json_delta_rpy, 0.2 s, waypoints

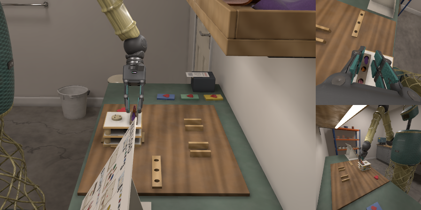R 673 -188 149, -2 -58 -82, -100 3 1, 28. Base. Camera 704 -1417 660, 4 92 -38, 100 -4 2

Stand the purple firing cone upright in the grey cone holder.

{"arm": {"position": {"x": 0.2, "y": -6.5, "z": -7.9}, "rotation": {"roll": -2.4, "pitch": -0.1, "yaw": -0.1}}, "base": {"forward": 0.1, "left": 0.0, "turn_left": 0.0}}
